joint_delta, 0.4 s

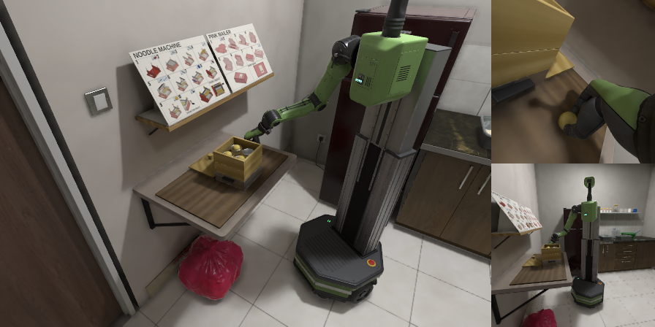R joints -11 30 102 -65 55, 414 -386 47, 0 0 -100, 74 -67 0, 14, tips 15 26 124, 15 66 125, 7 43 71, -10 40 63. Torso joints 822. Base. Camera 995 727 828, -36 -74 -57, -90 45 -1

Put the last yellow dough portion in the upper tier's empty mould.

R500501505494499486t500505499i500496499m500500498r500501498 B500500500
